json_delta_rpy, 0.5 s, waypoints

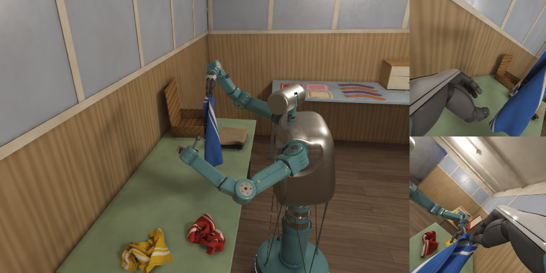R 521 -85 537, 4 55 -84, 5 83 55, 0, tips 10 46 123, 20 38 120, 5 56 128. L 582 159 319, -33 -82 -47, -93 36 3, 35, tips 15 -22 124, 21 -72 125, 4 -72 125. Base. Camera 270 1487 1040, 16 -89 -43, -99 -17 -3

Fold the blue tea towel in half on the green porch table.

{"right": {"position": {"x": -6.4, "y": 0.2, "z": -13.9}, "rotation": {"roll": -0.2, "pitch": 0.1, "yaw": 8.4}, "thumb": {"thumb_x": 10.6, "thumb_y": 34.5, "thumb_z": -20.6}, "index": {"index_x": -1.5, "index_y": -12.4, "index_z": -7.6}, "middle": {"middle_x": 0.1, "middle_y": -20.9, "middle_z": -11.2}}, "left": {"position": {"x": 5.4, "y": -24.0, "z": 11.5}, "rotation": {"roll": -8.1, "pitch": 1.7, "yaw": -2.4}, "thumb": {"thumb_x": 0.2, "thumb_y": 0.1, "thumb_z": 0.0}, "index": {"index_x": 0.0, "index_y": -0.1, "index_z": 0.0}, "middle": {"middle_x": 0.0, "middle_y": -0.1, "middle_z": 0.0}}, "base": {"forward": 0.0, "left": 0.1, "turn_left": 0.0}}
